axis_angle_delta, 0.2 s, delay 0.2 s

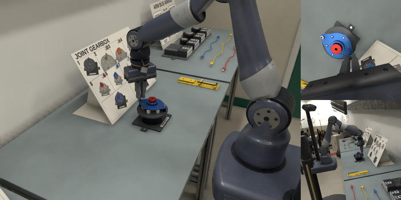R 504 -57 104, 1 -1 -100, 61 79 0, 8. Base. Camera 114 700 584, 36 -78 -51, -91 -42 0

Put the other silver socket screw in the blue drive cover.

position: 0.0 0.0 -0.8; gripper: 0.0
